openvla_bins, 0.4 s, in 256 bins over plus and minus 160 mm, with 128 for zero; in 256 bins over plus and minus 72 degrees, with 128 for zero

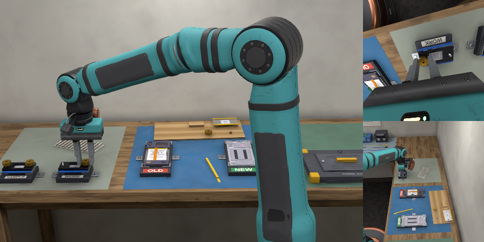R -272 111 1389, 2 92 40, -100 2 1, 23. Camera 696, -2 -92 -40

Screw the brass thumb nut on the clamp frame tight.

128 128 128 128 159 141 31
